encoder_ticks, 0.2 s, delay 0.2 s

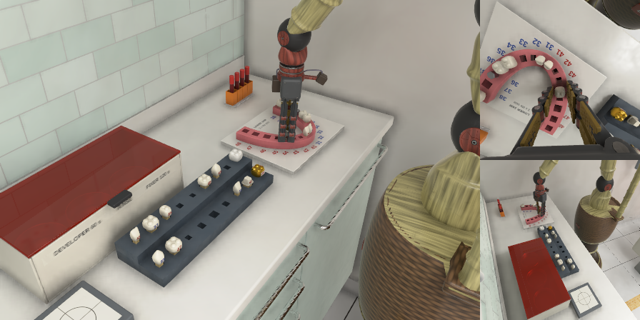R joints 14 8 33 103 0 35 -46, 508 -119 62, 1 0 -100, -53 85 0, 31. Torso joints 260. Camera 30 828 710, 45 -68 -58, -83 -56 0
2209,2141,2427,3216,2050,2449,1523,31,260

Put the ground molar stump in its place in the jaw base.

2195,2104,2403,3227,2049,2501,1492,31,260
